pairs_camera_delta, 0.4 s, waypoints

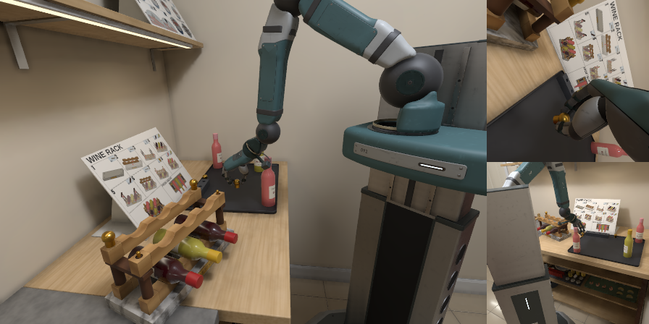R -24 71 884, 7 73 68, -100 2 8, 17, tips 15 31 124, 21 62 126, 4 62 125. Base. Camera 462, -4 -94 -34

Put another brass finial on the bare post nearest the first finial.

position x=-18 y=-57 z=-65 rotation rx=-0.3 ry=-4.9 rz=-1.6 grip=-15 thumb thumb_x=+2 thumb_y=+17 thumb_z=-5 index index_x=+0 index_y=-13 index_z=-4 middle middle_x=+0 middle_y=-4 middle_z=-2 | base forward=+0 left=+0 turn_left=+0.0
